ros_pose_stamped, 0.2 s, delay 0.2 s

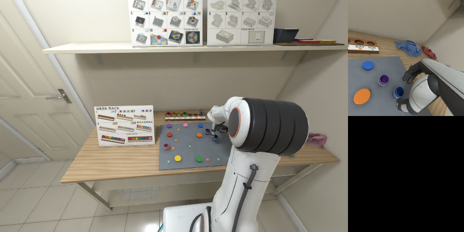R 595 -225 88, 1 0 -100, 58 -82 1, 62, tips 21 24 177, 34 108 178, 9 108 178, -14 57 94, -30 55 85. Base. Camera 27 148 736, 77 -7 -63, -9 -100 0
pose: {position: {x: 0.5953, y: -0.2253, z: 0.0884}, orientation: {x: 0.953, y: 0.303, z: 0.003, w: 0.002}}
gripper: {position: 0.0621}
thumb: {thumb_x: 0.0212, thumb_y: 0.0245, thumb_z: 0.1768}
index: {index_x: 0.0341, index_y: 0.1076, index_z: 0.1780}
middle: {middle_x: 0.0093, middle_y: 0.1081, middle_z: 0.1781}
ring: {ring_x: -0.0138, ring_y: 0.0572, ring_z: 0.0941}
little: {little_x: -0.0299, little_y: 0.0552, little_z: 0.0845}
base: {forward: 0.0000, left: 0.0000, turn_left: 0.000}

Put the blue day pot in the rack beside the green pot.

pose: {position: {x: 0.5948, y: -0.2256, z: 0.0770}, orientation: {x: 0.953, y: 0.303, z: 0.001, w: 0.003}}
gripper: {position: 0.0620}
thumb: {thumb_x: 0.0213, thumb_y: 0.0250, thumb_z: 0.1768}
index: {index_x: 0.0341, index_y: 0.1075, index_z: 0.1779}
middle: {middle_x: 0.0093, middle_y: 0.1080, middle_z: 0.1780}
ring: {ring_x: -0.0139, ring_y: 0.0573, ring_z: 0.0935}
little: {little_x: -0.0295, little_y: 0.0550, little_z: 0.0846}
